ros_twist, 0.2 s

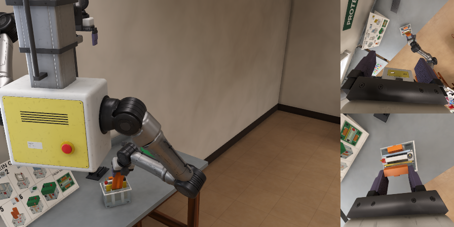R 356 -86 189, 40 37 -84, 51 -85 -13, 49. L 460 81 781, 1 0 -100, 0 -100 0, 94. Base. Camera -995 -528 1069, 91 14 -38, 15 -99 1

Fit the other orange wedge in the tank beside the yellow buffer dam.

right_twist: {linear: {x: -0.005, y: 0.010, z: -0.024}, angular: {x: -0.14, y: -0.07, z: 0.00}}
right_gripper: {position: 0.039}
left_twist: {linear: {x: 0.000, y: 0.000, z: 0.000}, angular: {x: 0.00, y: 0.00, z: 0.00}}
left_gripper: {position: 0.094}
cmd_vel: {linear: {x: 0.000, y: 0.000}, angular: {z: 0.00}}
